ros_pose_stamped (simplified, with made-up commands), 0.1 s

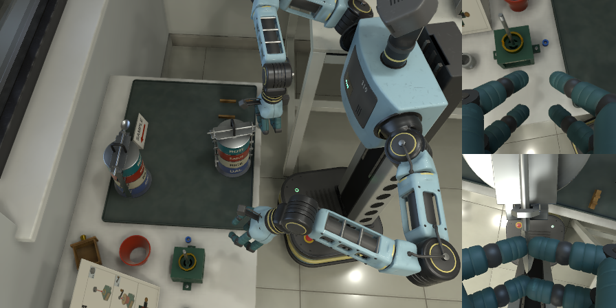R 376 -4 193, 7 -1 -100, 5 -100 1, 0, tips 19 -15 108, 19 0 107, -19 -4 104, -19 -13 107. L 509 337 237, 53 -21 -82, -38 -93 0, 18, tips 18 17 131, 19 -17 131, -19 -17 131, -19 17 131. Base. Camera 590 697 1260, -8 -50 -87, -99 15 0
right_pose: {position: {x: 0.3758, y: -0.0037, z: 0.1933}, orientation: {x: 0.999, y: 0.028, z: 0.034, w: 0.004}}
right_gripper: {position: 0.0000}
right_thumb: {thumb_x: 0.0185, thumb_y: -0.0145, thumb_z: 0.1079}
right_index: {index_x: 0.0186, index_y: -0.0004, index_z: 0.1071}
right_middle: {middle_x: -0.0186, middle_y: -0.0036, middle_z: 0.1035}
right_ring: {ring_x: -0.0186, ring_y: -0.0130, ring_z: 0.1073}
left_pose: {position: {x: 0.5087, y: 0.3370, z: 0.2367}, orientation: {x: 0.936, y: -0.184, z: 0.294, w: 0.056}}
left_gripper: {position: 0.0177}
left_thumb: {thumb_x: 0.0180, thumb_y: 0.0168, thumb_z: 0.1309}
left_index: {index_x: 0.0186, index_y: -0.0171, index_z: 0.1307}
left_middle: {middle_x: -0.0186, middle_y: -0.0171, middle_z: 0.1307}
left_ring: {ring_x: -0.0186, ring_y: 0.0174, ring_z: 0.1308}
base: {forward: 0.0000, left: 0.0000, turn_left: 0.000}

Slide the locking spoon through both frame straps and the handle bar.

right_pose: {position: {x: 0.3762, y: -0.0042, z: 0.1931}, orientation: {x: 0.999, y: 0.027, z: 0.034, w: 0.004}}
right_thumb: {thumb_x: 0.0185, thumb_y: -0.0165, thumb_z: 0.1079}
right_index: {index_x: 0.0186, index_y: 0.0016, index_z: 0.1071}
right_middle: {middle_x: -0.0186, middle_y: -0.0016, middle_z: 0.1036}
right_ring: {ring_x: -0.0186, ring_y: -0.0151, ring_z: 0.1074}
left_pose: {position: {x: 0.5089, y: 0.3371, z: 0.2366}, orientation: {x: 0.936, y: -0.184, z: 0.294, w: 0.056}}
left_gripper: {position: 0.0179}
left_index: {index_x: 0.0186, index_y: -0.0180, index_z: 0.1303}
left_middle: {middle_x: -0.0186, middle_y: -0.0173, middle_z: 0.1303}
left_ring: {ring_x: -0.0186, ring_y: 0.0177, ring_z: 0.1307}
base: {forward: 0.0001, left: 0.0000, turn_left: 0.000}
